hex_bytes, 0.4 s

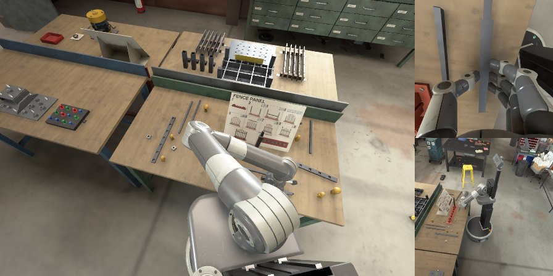R 328 1014 306, 0 100 0, -20 0 -98, 14, tips 0 -19 175, 30 18 177, 0 18 178, -30 18 178. Base. Head -10 58. Camera 1051, 0 85 53, 100 0 0

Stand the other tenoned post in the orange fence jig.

8017FB7AF800800800FEF800800800800800800800800800800800800800800800800800
